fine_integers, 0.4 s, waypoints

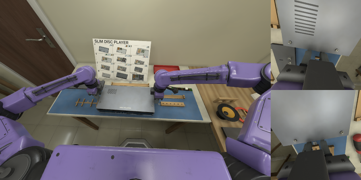R 424 -125 44, -3 -1 -100, 100 -3 -3, 30. L 437 268 45, -3 1 -100, -100 3 3, 30. Base. Head 2 55. Camera 122 2 589, 57 2 -82, 4 -100 0
42379,-12473,4439,-22504,-21738,514,3019,43732,26838,4481,21712,-22435,-439,3004,0,0,0,382,9668

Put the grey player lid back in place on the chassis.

42115,-11783,4235,-22597,-21878,75,3034,43321,26369,4196,21824,-22526,69,2998,-1,-4,4,344,9662
